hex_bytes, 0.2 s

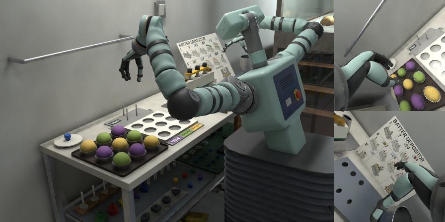R 371 400 1850, -1 100 0, -90 -1 44, 81, tips 13 -31 89, 18 110 90, 3 111 91. L -130 319 1142, 0 100 -1, 85 -1 -53, 34, tips 13 -16 104, 20 -63 105, 5 -63 105. Base. Camera 592, -1 37 93, 100 4 0

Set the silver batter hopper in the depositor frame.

5C77538747FA803831000800800800800800800800800800800800800800800800927800800800800800800800800800800800800
